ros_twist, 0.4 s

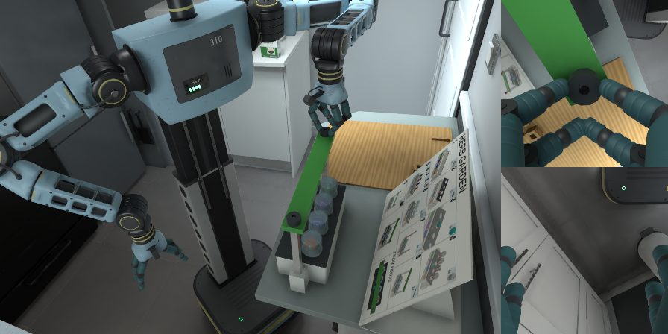R 212 -320 -6, 0 0 -100, 0 100 0, 112, tips 19 -66 131, 19 66 131, -19 66 131, -19 -66 131. L 334 211 250, 0 0 -100, -100 -7 0, 22, tips 19 19 129, 19 -19 130, -19 -5 125, -19 4 126. Base. Camera 874 -361 761, -68 39 -62, 58 80 -14

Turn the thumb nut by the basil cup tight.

right_twist: {linear: {x: 0.000, y: 0.000, z: 0.000}, angular: {x: 0.00, y: 0.00, z: 0.00}}
right_gripper: {position: 0.112}
right_thumb: {thumb_x: 0.000, thumb_y: 0.000, thumb_z: 0.000}
right_index: {index_x: 0.000, index_y: 0.000, index_z: 0.000}
right_middle: {middle_x: 0.000, middle_y: 0.000, middle_z: 0.000}
right_ring: {ring_x: 0.000, ring_y: 0.000, ring_z: 0.000}
left_twist: {linear: {x: 0.017, y: -0.002, z: 0.001}, angular: {x: 0.01, y: -0.01, z: -0.87}}
left_gripper: {position: 0.007}
left_thumb: {thumb_x: 0.000, thumb_y: 0.000, thumb_z: 0.000}
left_index: {index_x: 0.000, index_y: 0.000, index_z: 0.000}
left_middle: {middle_x: 0.000, middle_y: 0.000, middle_z: 0.000}
left_ring: {ring_x: 0.000, ring_y: 0.000, ring_z: 0.000}
cmd_vel: {linear: {x: 0.000, y: 0.000}, angular: {z: 0.000}}
